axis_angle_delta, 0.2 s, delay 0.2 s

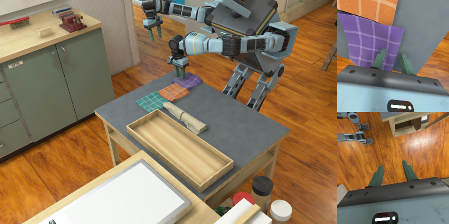R 474 -344 1008, -1 18 -98, 100 1 -1, 51. L 516 -82 865, -1 9 -100, 3 -100 -9, 40. Base. Camera 1586 1162 1890, -48 -62 -62, -76 65 -6

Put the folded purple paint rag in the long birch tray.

right position: 0.0 0.0 0.0
left position: 0.0 0.4 -0.1; rotation: 0.69 0.72 -0.01 0.1; gripper: 3.6
